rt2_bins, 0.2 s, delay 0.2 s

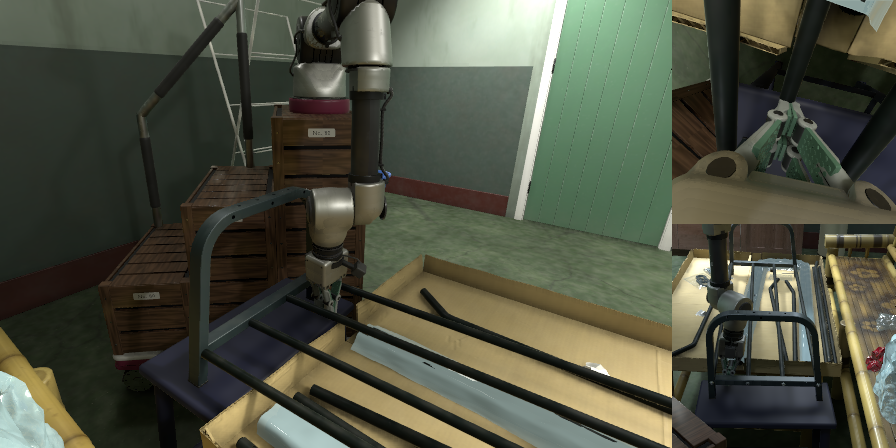R 232 -538 27, -1 13 -99, -72 -69 -8, 0. Camera 151 -1261 506, 13 93 -36, 99 -13 2

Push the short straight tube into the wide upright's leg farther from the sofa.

0 135 121 128 121 123 128 255
